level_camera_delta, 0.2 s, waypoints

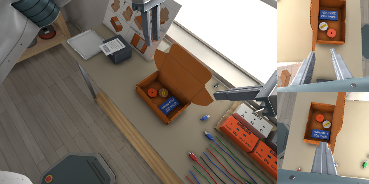R 283 350 184, -35 88 32, 76 6 65, 0. L 88 370 428, 21 94 -28, -63 -9 -77, 42. Base. Camera 601, 8 88 46, 100 -9 0

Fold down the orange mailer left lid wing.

R499494509500500501500 L529509519501521490500 B500500500
